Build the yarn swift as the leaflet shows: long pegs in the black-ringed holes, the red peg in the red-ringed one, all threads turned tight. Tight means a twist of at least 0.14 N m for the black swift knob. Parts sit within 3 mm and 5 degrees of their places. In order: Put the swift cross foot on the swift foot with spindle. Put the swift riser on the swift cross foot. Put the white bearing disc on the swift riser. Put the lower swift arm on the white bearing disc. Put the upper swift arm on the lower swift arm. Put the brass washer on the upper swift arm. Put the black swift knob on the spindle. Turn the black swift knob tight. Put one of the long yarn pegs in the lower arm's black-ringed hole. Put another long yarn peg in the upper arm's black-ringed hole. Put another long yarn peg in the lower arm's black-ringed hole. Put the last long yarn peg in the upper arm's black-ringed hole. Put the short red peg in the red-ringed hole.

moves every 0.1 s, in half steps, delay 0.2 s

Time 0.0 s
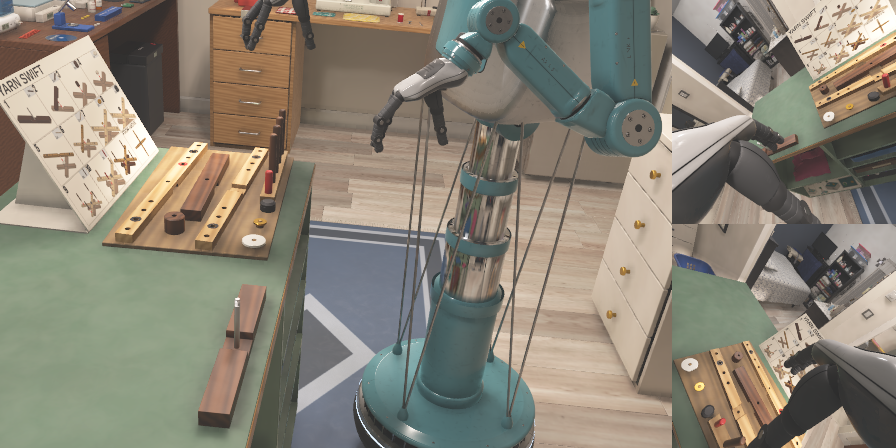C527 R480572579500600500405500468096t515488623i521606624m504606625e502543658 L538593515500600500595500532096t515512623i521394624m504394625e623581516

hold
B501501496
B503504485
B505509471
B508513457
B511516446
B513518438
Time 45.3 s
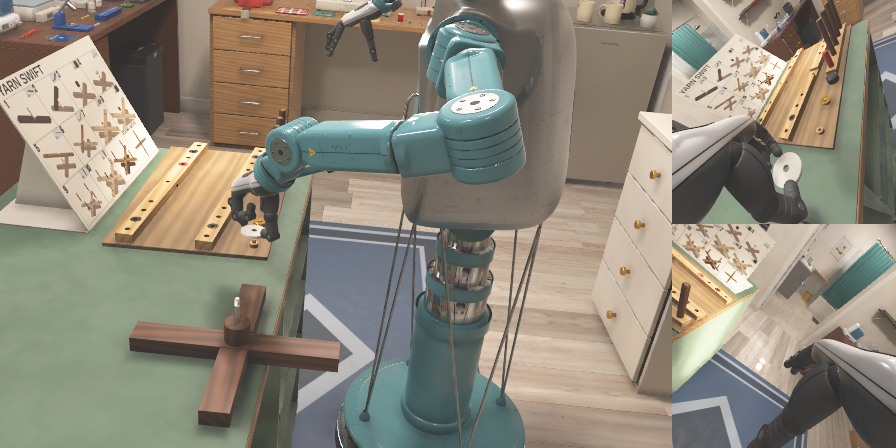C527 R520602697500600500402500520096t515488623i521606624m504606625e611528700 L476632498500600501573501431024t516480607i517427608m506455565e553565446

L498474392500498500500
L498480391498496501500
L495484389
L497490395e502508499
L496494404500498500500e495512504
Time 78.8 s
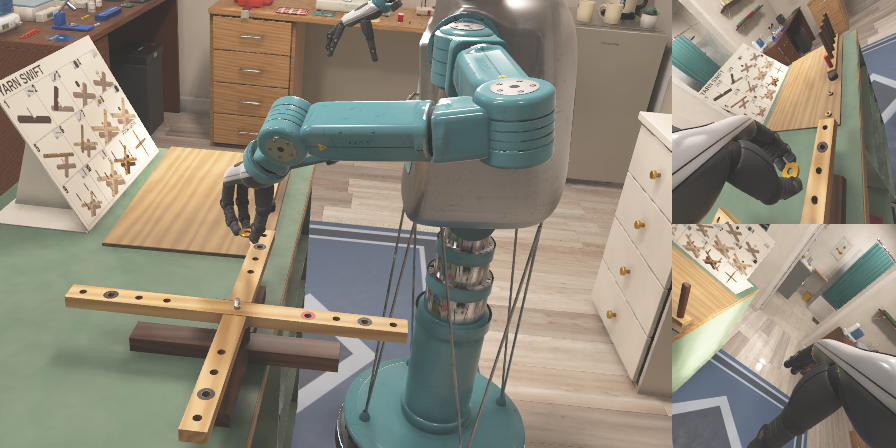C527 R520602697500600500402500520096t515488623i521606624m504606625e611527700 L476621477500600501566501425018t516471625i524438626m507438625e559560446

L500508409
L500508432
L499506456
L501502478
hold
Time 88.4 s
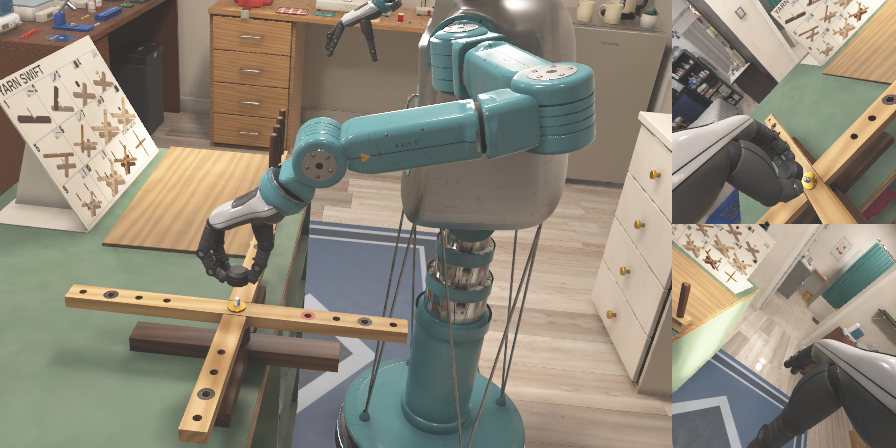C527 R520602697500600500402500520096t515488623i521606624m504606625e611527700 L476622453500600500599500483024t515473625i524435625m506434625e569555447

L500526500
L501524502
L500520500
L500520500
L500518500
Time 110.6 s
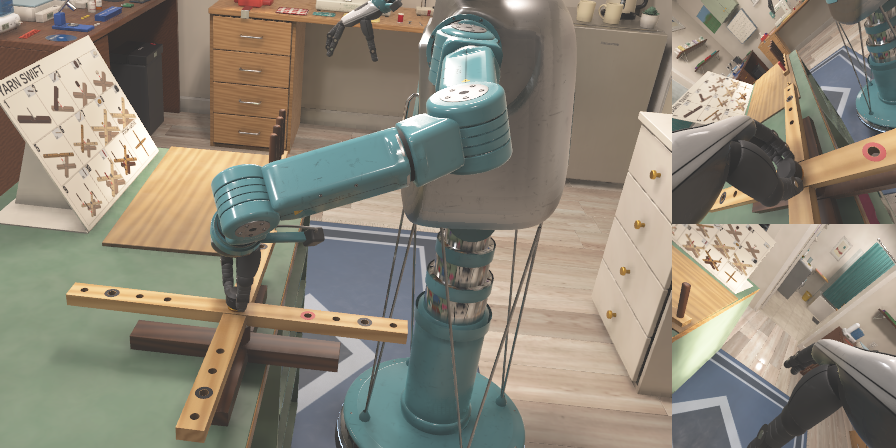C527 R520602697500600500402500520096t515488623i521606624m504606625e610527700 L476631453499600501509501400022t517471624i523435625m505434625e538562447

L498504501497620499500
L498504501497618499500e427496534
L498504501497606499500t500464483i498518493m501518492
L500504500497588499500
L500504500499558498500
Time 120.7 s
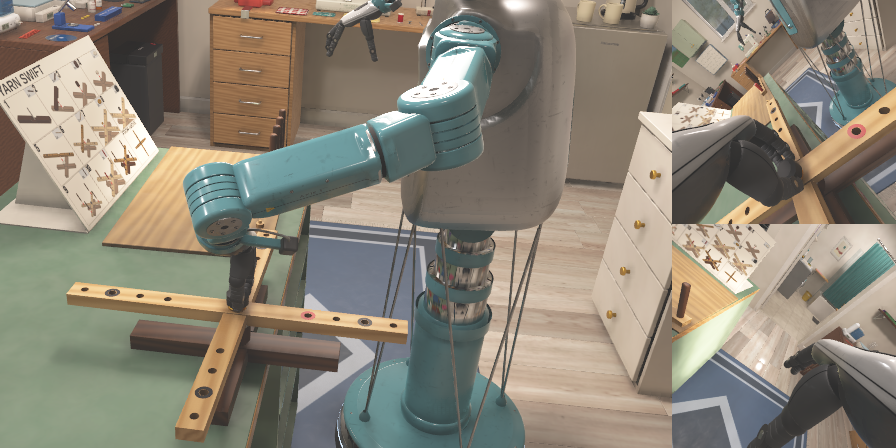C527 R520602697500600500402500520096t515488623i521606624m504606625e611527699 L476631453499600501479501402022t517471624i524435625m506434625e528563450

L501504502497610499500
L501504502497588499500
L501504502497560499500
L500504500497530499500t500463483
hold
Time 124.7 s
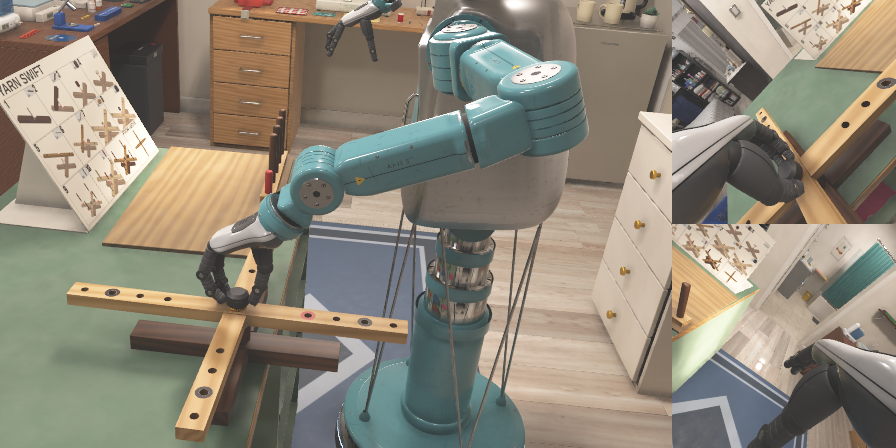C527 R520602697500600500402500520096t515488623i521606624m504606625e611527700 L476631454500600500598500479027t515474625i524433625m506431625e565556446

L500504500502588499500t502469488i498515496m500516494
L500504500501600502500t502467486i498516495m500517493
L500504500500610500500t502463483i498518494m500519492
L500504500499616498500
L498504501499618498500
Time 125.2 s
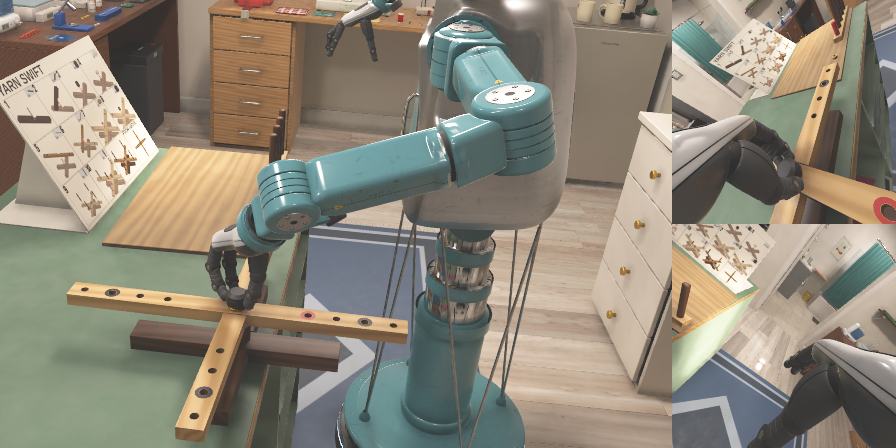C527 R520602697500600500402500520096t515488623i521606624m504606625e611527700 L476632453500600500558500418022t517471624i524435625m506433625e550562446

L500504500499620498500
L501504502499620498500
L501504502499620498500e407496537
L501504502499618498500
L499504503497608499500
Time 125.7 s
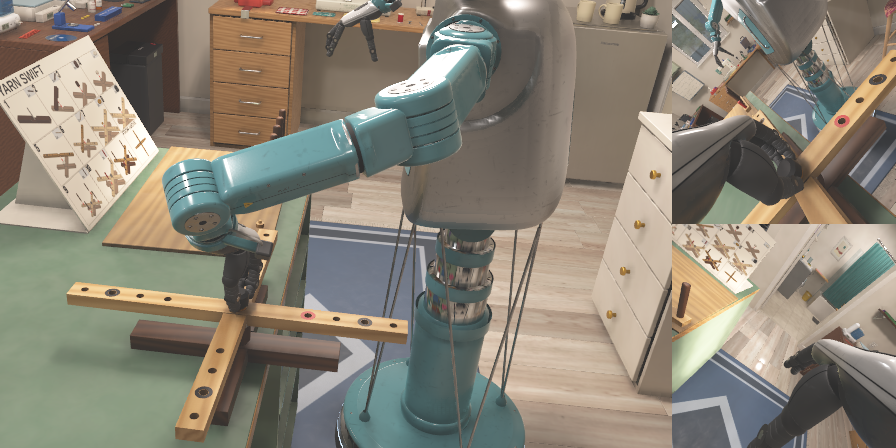C527 R520602697500600500402500520096t515488623i521606624m504606625e611527700 L476632453499600501456500410022t517471624i525435625m507434625e523562453

L501504502497588497500
L501504502499558498500
L501504502499526498500
hold
hold
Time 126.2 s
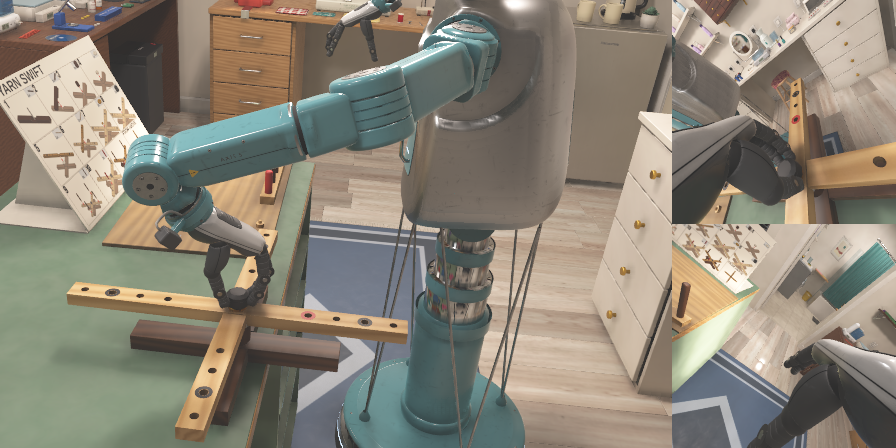C527 R520602697500600500402500520096t515488623i521606624m504606625e611527700 L476632453500600501406500465022t517471624i525435625m507434625e516562456

L503500501t500480493i498508497m499509496
L503498501t499500500i500501500m500501500
Lt500501500i500499500m500499500
L500500500498496501500t500501500i500499500m500499500
L500500500498474501500t500501500i500498500m500498500
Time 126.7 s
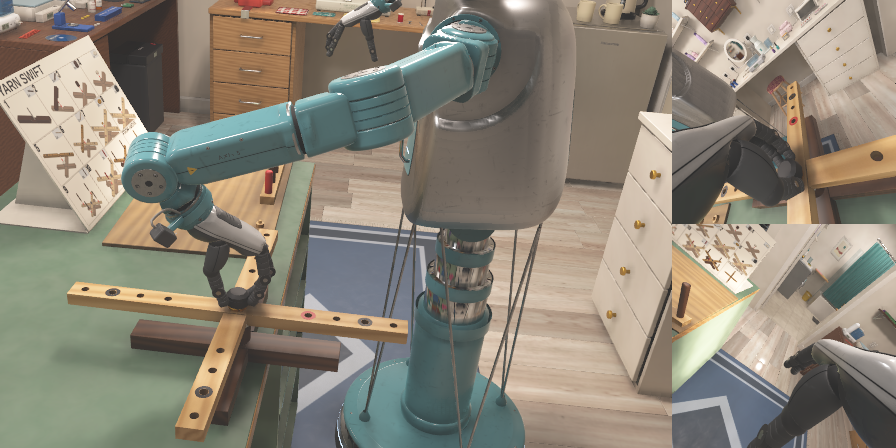C527 R520602697500600500402500520096t515488623i521606624m504606625e611527700 L476631453501600501406501466026t517474625i525434625m507433625e516562456

L502500499500446500500t500501500i500497500m500497500
L502500499500416500500t499508500i500491500m500492500
L501500497500396500500t499508499i499493500m500494500
L502500499500386500500t499506499i499496500m500498500
L502500499500382500500t499501500i499500500
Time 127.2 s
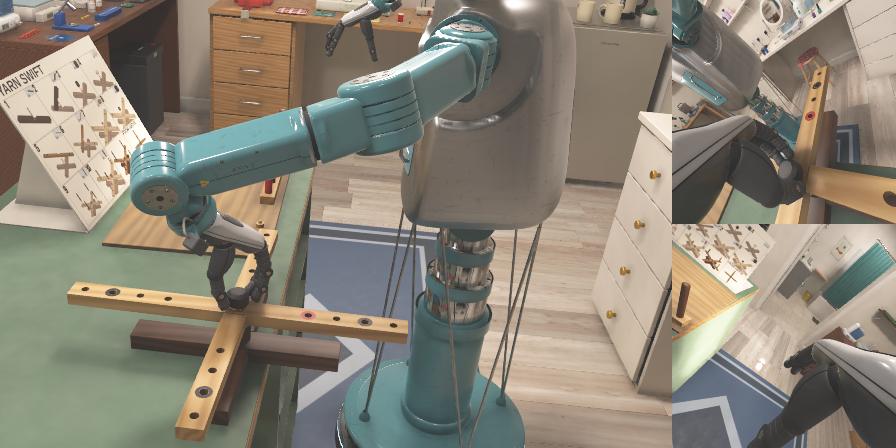C527 R520602697500600500402500520096t515488623i521606624m504606625e611527700 L476631453500600500439500421040t516480625i525426625m507425625e521563453

L502500499500382500500t499499500
Re500502500 L502500499500382500500t499498500e613504471
L501500502500382500500
L499500504501384502500t500499500
L501498502499392503500
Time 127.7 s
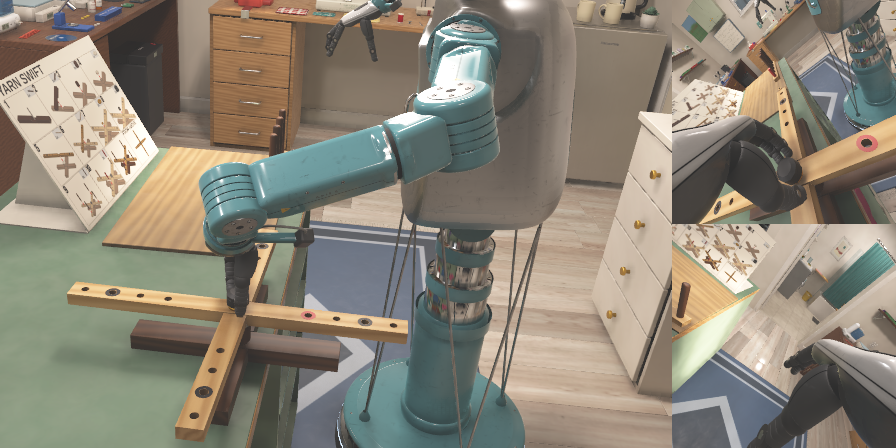C527 R520602697500600500402500520096t515488623i521606624m504606625e611527700 L476632453501600499540499408040t515481624i524426625m507426625e547563446

L500498500499400503500
L500500500501410502500e554472504
L501500502501424502500
L499498503501446502500
hold
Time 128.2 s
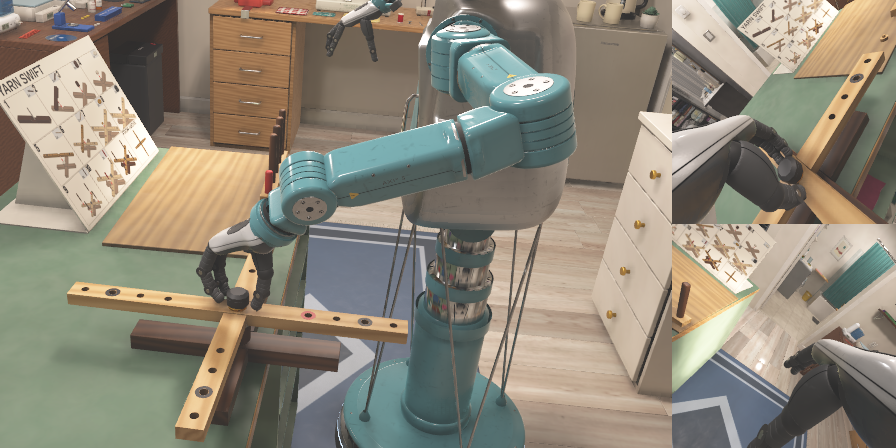C527 R520602697500600500402500520096t515488623i521606624m504606625e611527699 L476632453501600500596499471039t515480624i524426625m507426625e564557446

hold
L501500502
L501500502500500500500
hold
hold
Lt500498500i500502500m500503500
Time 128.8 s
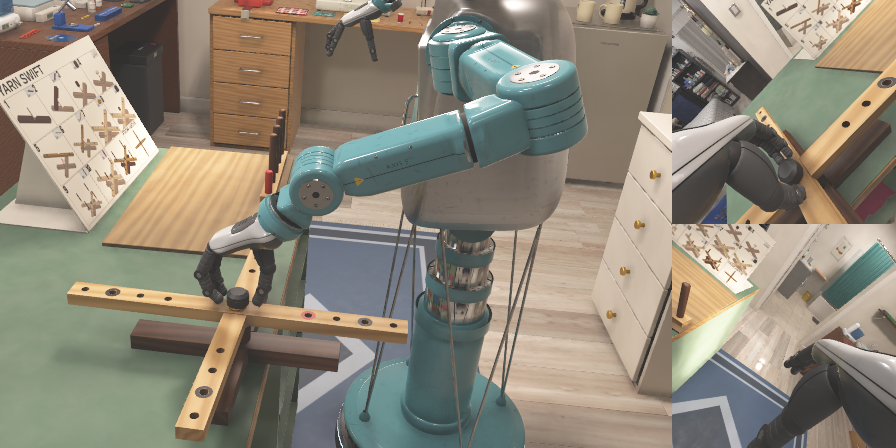C527 R520602697500600500402500520096t515488623i521606624m504606625e611527699 L476631454501600500598499482039t515480624i524426625m507426625e565555447

L500500500501500502500t500495500i500504500m500505500
Li500504500m500505500
Lt500496500i500504500m500505500
Lt500496500i500504500m500505500
Lt500496500i500504500m500501500
Lt500501500i500504500
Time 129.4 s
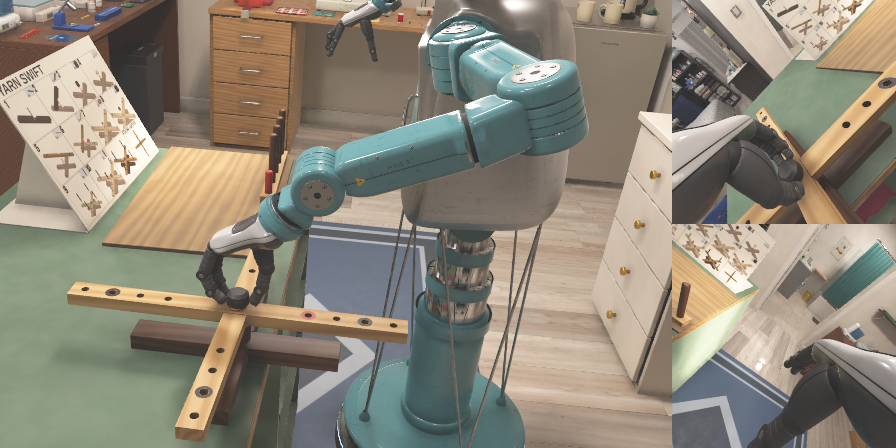C527 R520602697500600500402500520096t515488623i521606624m504606625e611527699 L476631454500600500598500482029t515475624i524431625m507432626e565555447

L500500500500504500500i500502500
L500502500497526499500t501486496i499506498m499509497
L502504499497552499500t503470490i498513496m499515494
L502504499500574500500t503469489i498514495m499516494
L500504500502588499500t502472490m500515494
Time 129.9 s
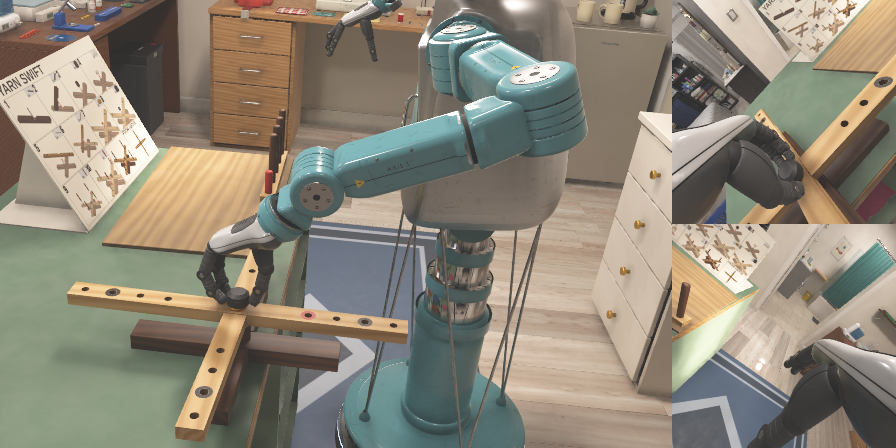C527 R520602697500600500402500520096t515488623i521606624m504606625e611527699 L476632454500600499595499470024t516473624i524435625m506434625e564557446

L500504500500598500500t502469488i498516495m500517493
L499504498500608500500t503466485i497517494m500518492
L499504498500616500500t503464484i497517494m499519492
L500504500497620499500
L500504500497620499500
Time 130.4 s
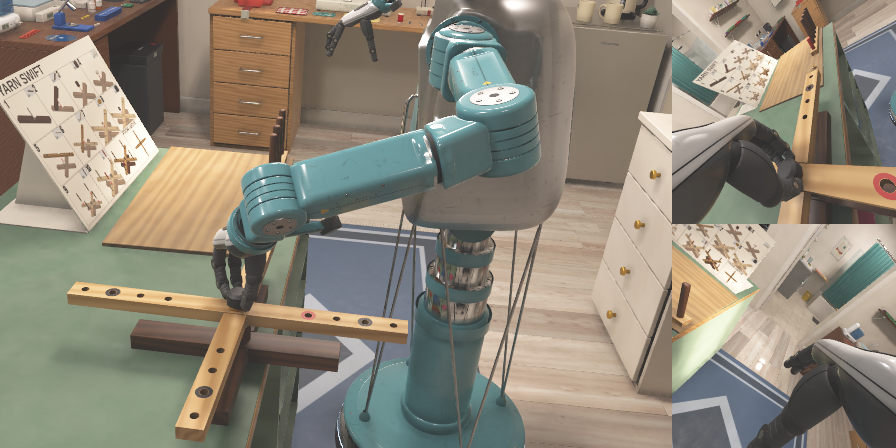C527 R520602697500600500402500520096t515488623i521606624m504606625e611527699 L476632453499600500539501408022t516472624i524435625m507434625e544563446

L498504501497618499500e393496533
L498504501497618499500
L498504501497620499500
L500504500497608499500
L498504501497586499500
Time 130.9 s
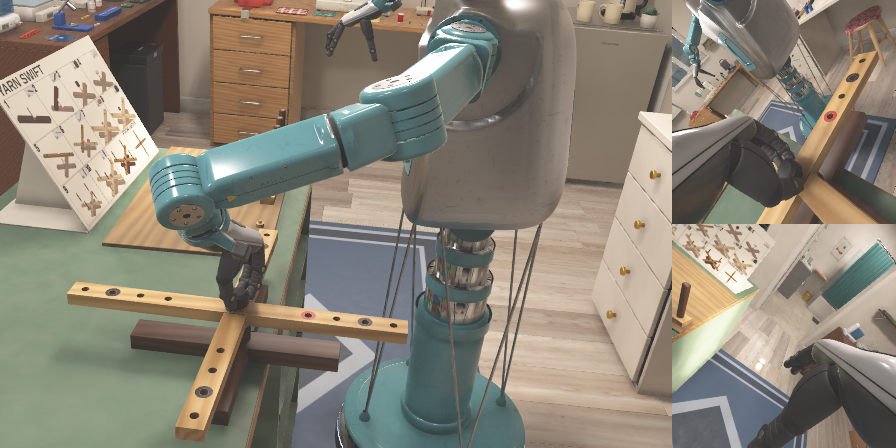C527 R520602697500600500402500520096t515488623i521606624m504606625e611527700 L476632453499600501438500422022t517472624i524435625m506434625e520562454

L498504501497558499500
L500504500497528499500t501464484
hold
hold
L500500500t500472489i498513495m500514494
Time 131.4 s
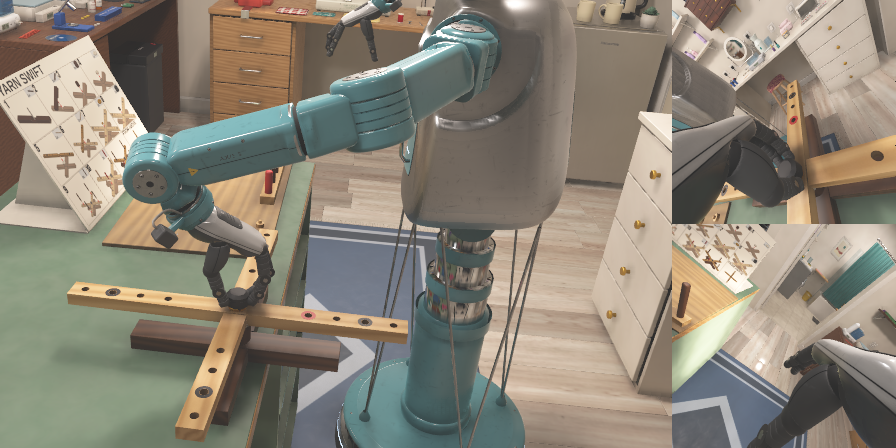C527 R520602697500600500402500520096t515488623i521606624m504606625e611527700 L476632453500600501406500466022t517472624i524435625m506435625e516562456

L500498500t500490498i499505499m500505499
Lt500501500i500499500m500499500
L500498500498496501500t500501500i500499500
L500500500498474501500t500501500i500498500m500498500
L500500500500446500500t500501500i500498500m500498500
L502500499500416500500t500506500i500495500m500495500
L502500499500394500500t499507500i500492500m500494500
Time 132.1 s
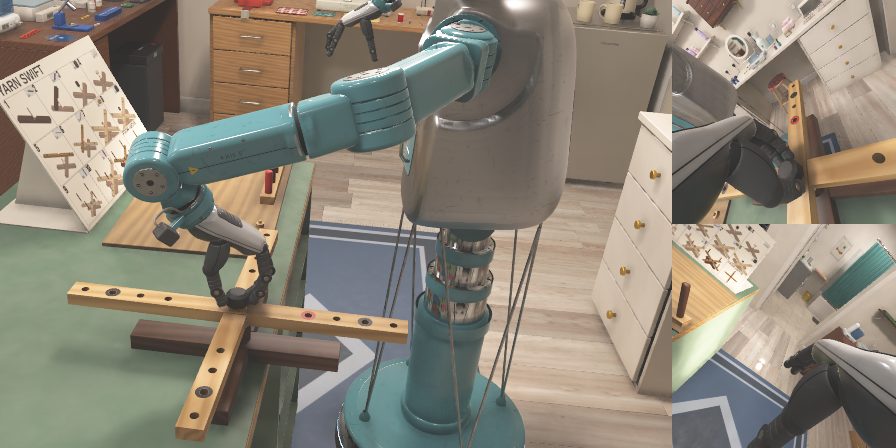C527 R520602697500600500402500520096t515488623i521606624m504606625e611527700 L476632453500600500411500455028t517475624i524432625m506432626e517562456

L502500499500384500500t499505500i500494500m500496500
L502500499501382502500t499502500i500498500
L500500500501382502500t499500500i500501500
Re500502500 L500498500501382502500e613504471
L500498500501382502500
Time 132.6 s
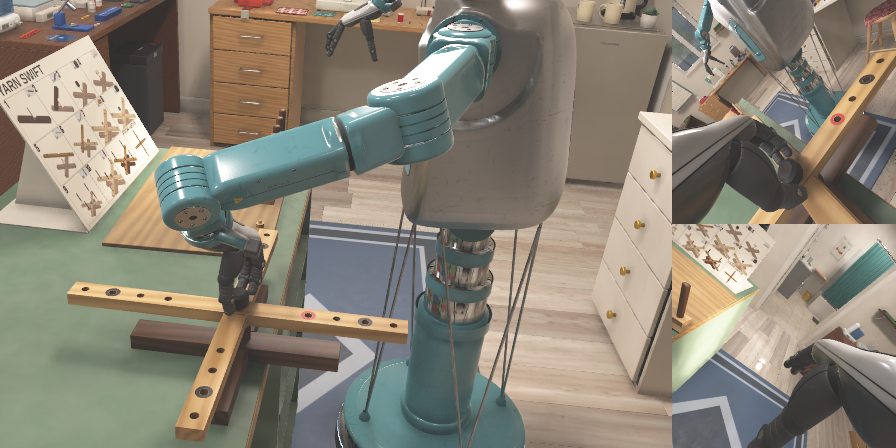C527 R520602697500600500402500520096t515488623i521606624m504606625e611527700 L476632453500600499488499401040t516481624i524425625m506426626e535562448

L501502504503384501500
L503500501501392502500
L501500502501400502500
L499498503501410502500e554470504
L499498503499424503500
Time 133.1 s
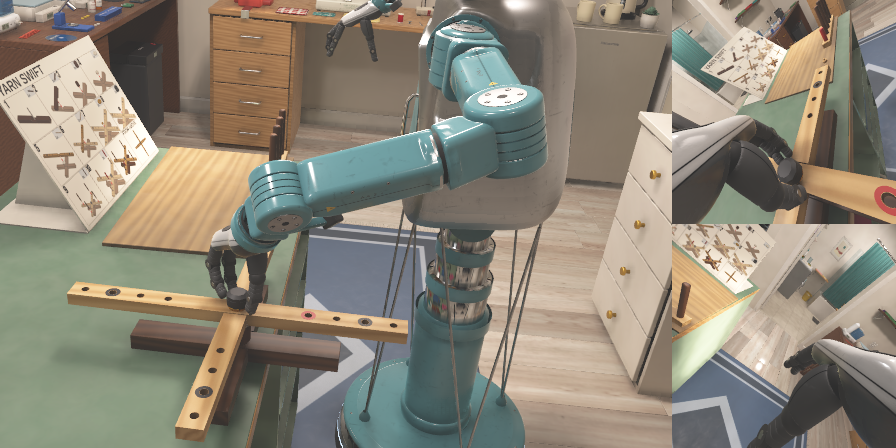C527 R520602697500600500402500520096t515488623i521606624m504606625e611527700 L476632453501600499579499438040t515481624i524426625m506426626e561560446

L499498503501446504500
hold
hold
L500500500500498500500
hold
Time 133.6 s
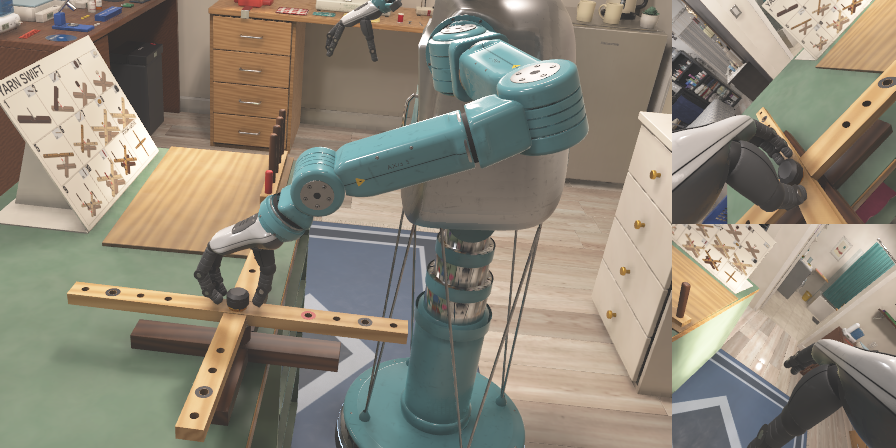C527 R520602697500600500402500520096t515488623i521606624m504606625e611528700 L476631454500600500598501482040t515481624i524426625m506426626e565555447

hold
Lt500497500i500502500m500503500
L500502500499502498500t500495500i500504500m500506500
Lt500495500i500504500
Lt500495500i500504500m500506500
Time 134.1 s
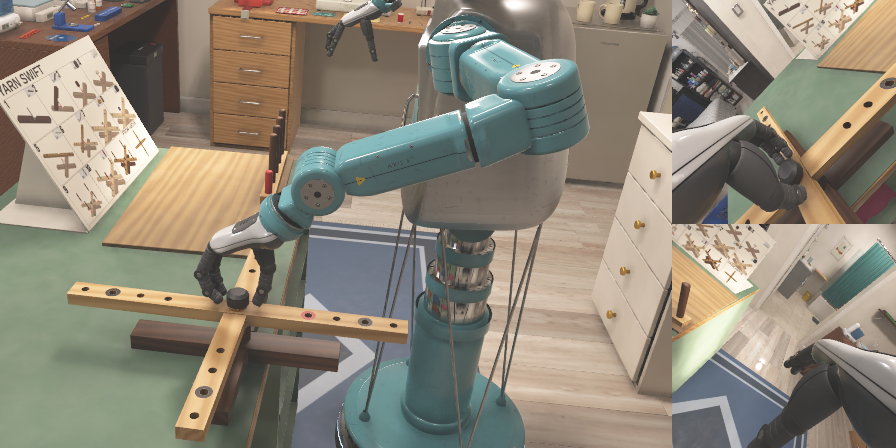C527 R520602697500600500402500520096t515488623i521606624m504606625e611528700 L476631454500600500599500483037t516480624i524427625m506428626e565555447

Lt500496500i500504500m500506500
Lt499496500i500504500m500501499
Lt499501500i500504500
L500500500500502500500i500504500m500500499
L502502499500520500500t500491498i500503499m500506498
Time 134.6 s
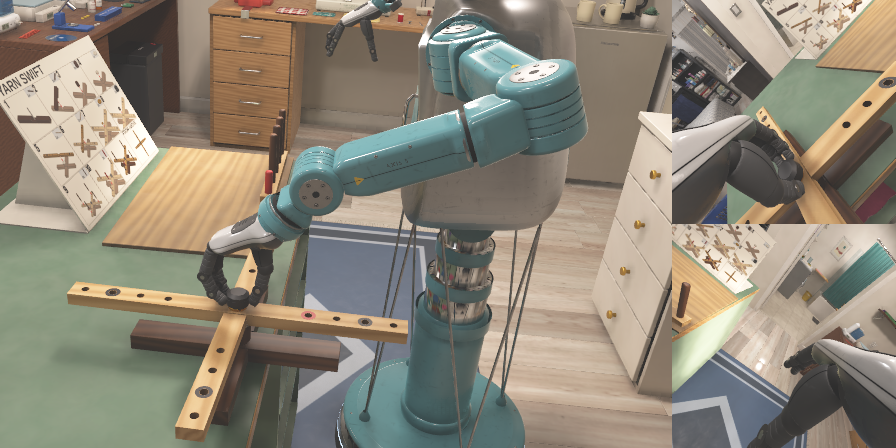C527 R520602697500600500402500520096t515488623i521606624m504606625e611528700 L476631454500600500598500482027t515475625i524433625m506432626e565555447

L502504499499540498500t502476493i499508497m500512496
L502504499499560498500t503469489i498512496m500514495
L500504500500576500500t502472490m499514495
L500504500503586501500t502470488i498514495m499516493
L500504500502590499500t503467486i498516494m499518492
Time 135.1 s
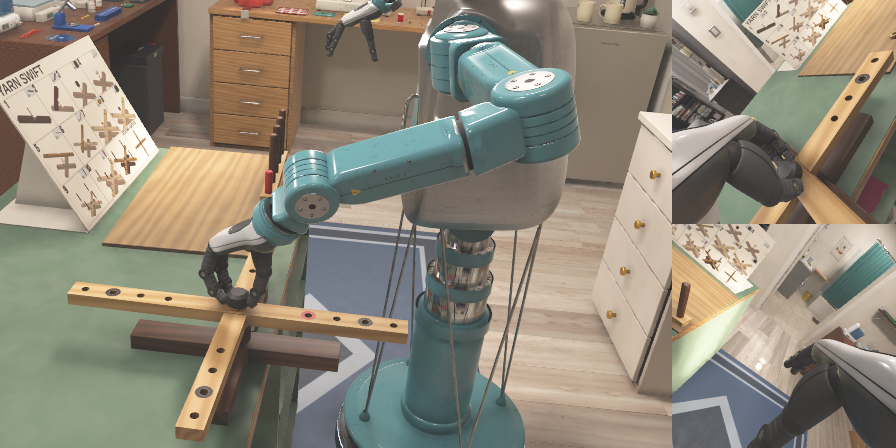C527 R520602697500600500402500520096t515488623i521606624m504606625e611528700 L476632454501600499587499451023t516472624i524435625m507433625e561560446

L498504501500592500500t504463484i497518494m500520492
L498502501498592501500
L500502500499580498500t503463483m499519492
L500504500499562498500
L500504500499536498500
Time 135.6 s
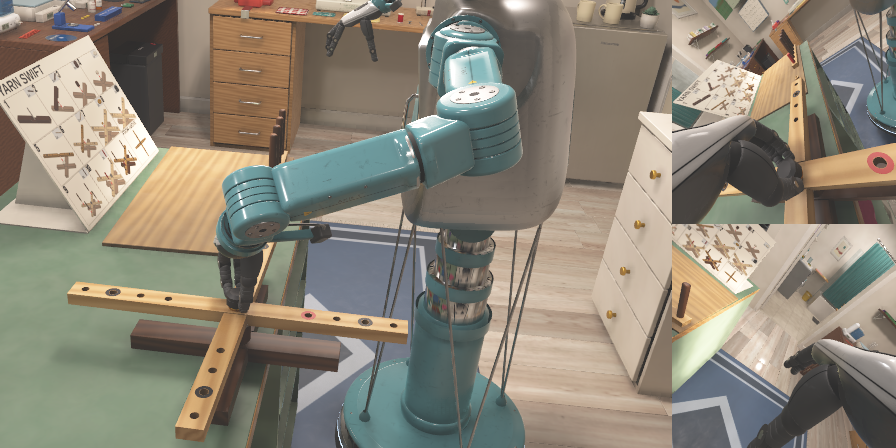C527 R520602697500600500402500520096t515488623i521606624m504606625e611528700 L476632453499600500525500403022t517472624i523435625m507435625e541563447

hold
L498502501497504499500
hold
hold
Lt501463483
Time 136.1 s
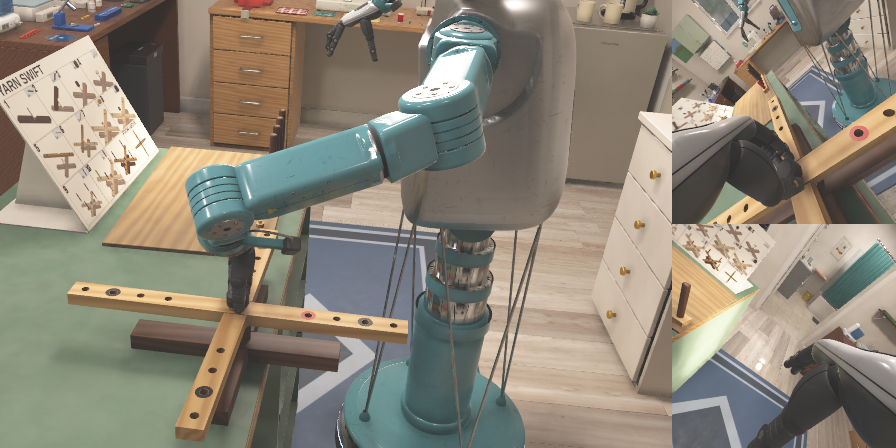C527 R520602697500600500402500520096t515488623i521606624m504606625e611528700 L476632453500600500503500400022t517472624i523435625m505435625e536563448

Lt500477492i499511497m501511496
L501500502t500496499i500502499m500502499
L500498500t500501500i500499500m500499500
L500498500t500501500i500498500m499498500
L500498500500492500500t500501500i500498500m500498500
L500498500500474500500t500501500i500498500m500498500
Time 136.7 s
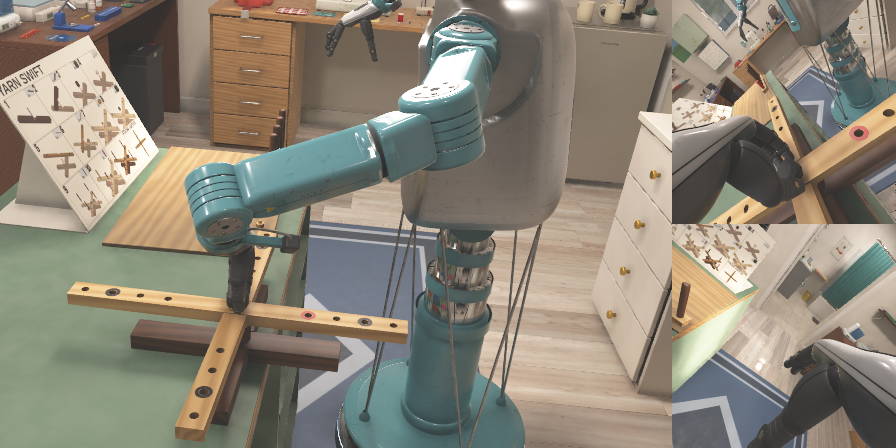C527 R520602697500600500402500520096t515488623i521606624m504606625e611528700 L476632453500600500503500400026t517474624i523433625m505433625e537563448

L500500500500450500500t499507499i500493500m500493500
L501500502500428500500t498507499i500494500m501495500e572502488
L503500501500416500500t498505500m501496500
L502500499500410500500t499501500e587500495
L500500500498410501500
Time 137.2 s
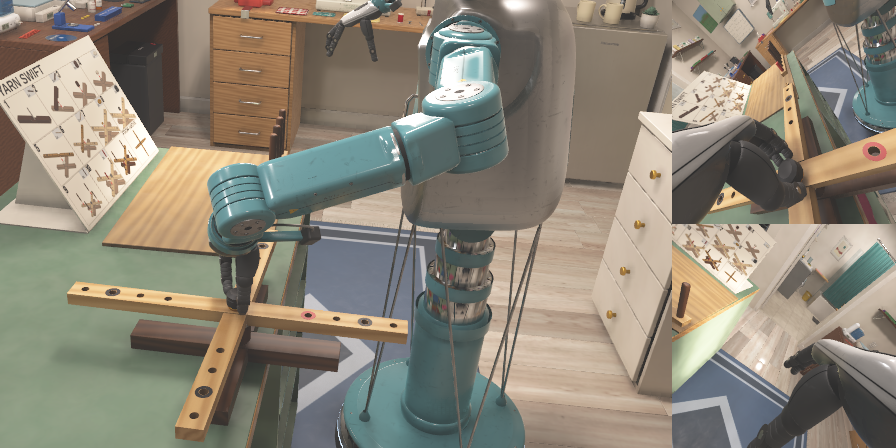C527 R520602697500600500402500520096t515488623i521606624m504606625e611528699 L476632454501600500542499409039t516481624i523427625m505427625e550563446

L500500500499412503500t500499500i501500500m501500500
L500500500501418502500
L498498501501430502500
L499498503501450502500e511474502
L499500503501474502500
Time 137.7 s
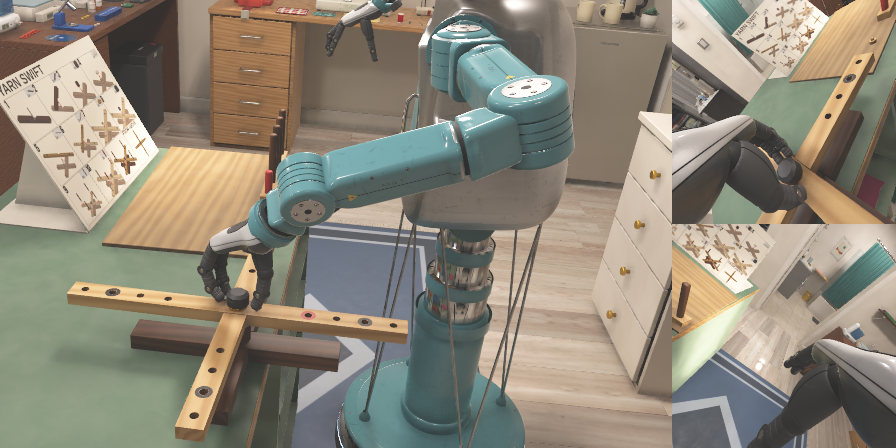C527 R520602697500600500402500520096t515488623i521606624m504606625e611528700 L476632453501600499594499466040t516481624i524426625m507426625e564556446

L500500500
hold
hold
Li500501500m500501500
L502500499502500499500t499496500i500505500m500505500
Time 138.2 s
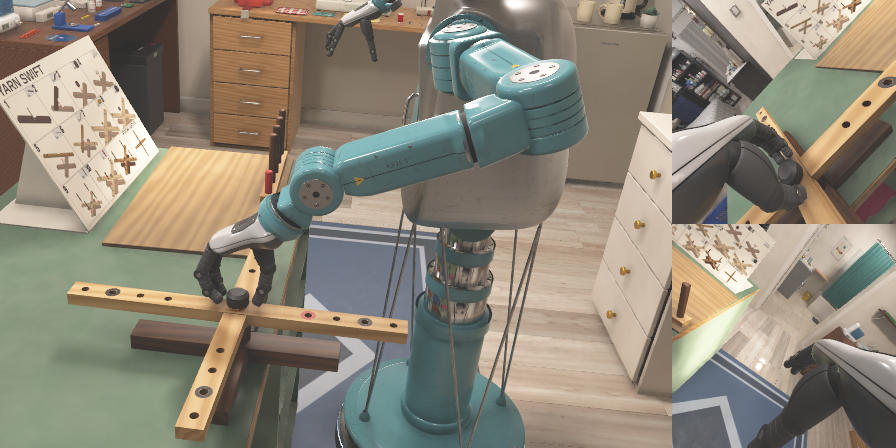C527 R520602697500600500402500520096t515488623i521606624m504606625e611527700 L476631454500600500598500482040t516481624i524426625m507426625e565555446

hold
Lt500496500i500505500m500505500
Lt500496500i500505500m500505500
Li500505500m500502500
Lt500497500i500505500m500499500
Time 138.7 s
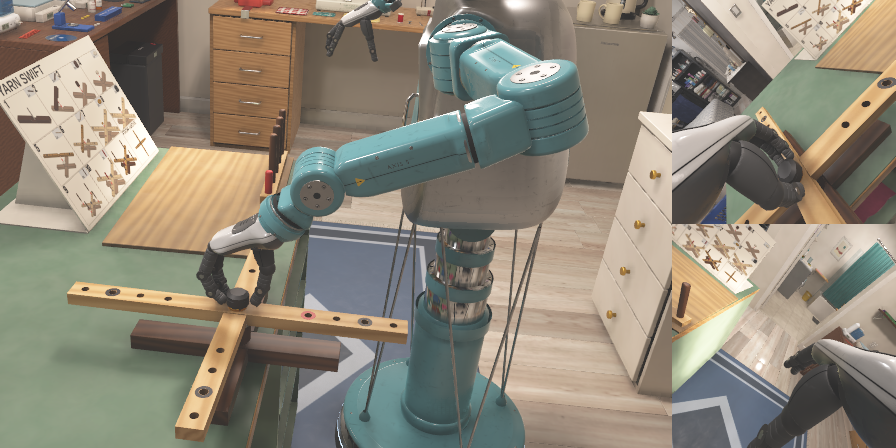C527 R520602697500600500402500520096t515488623i521606624m504606625e611527700 L476631454500600500598500482029t515476624i524433625m507432626e565555446

L500500500500504500500t500501500i499500500m500501499
L502502499500524500500t501487497i499506498m499509497
L501504497499548498500t502475492i498512496m499514495
L501506497499570498500t502473491i498514496m499514495
L501506497500586500500t502473490i498514495
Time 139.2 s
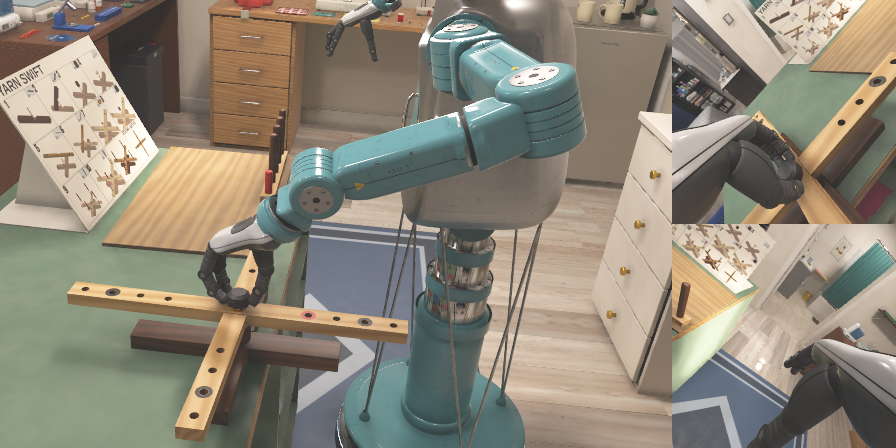C527 R520602697500600500402500520096t515488623i521606624m504606625e611527700 L476632454501600500594499465024t516473624i524435625m506434625e564557446

L501506497500596500500t502470488i498516494m500516493
L501508497500604500500t502467486i497518493m500517492
L499508498500600500500t503466485i497518493m499518492
L500508500500588500500
L500508500499572498500t501466485
